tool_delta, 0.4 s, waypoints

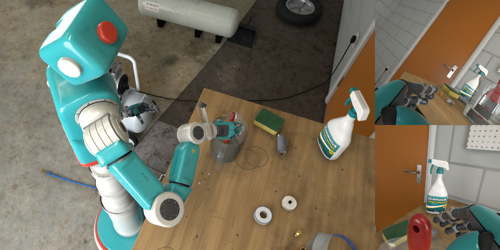R 146 796 538, 29 64 71, 96 -16 -24, 50, tips 10 3 83, 14 60 84, 3 65 83, -8 62 80, -19 63 70. L -112 957 672, 74 -11 -67, -66 12 -74, 63, tips 10 8 81, 14 -69 82, 3 -70 83, -8 -70 80, -19 -69 68. Camera 1883, 2 83 55, 100 -3 0

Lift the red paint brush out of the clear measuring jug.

R500498521500500500487t500510498i500496499m500492500r500496500l500497501 L500500500500500500500
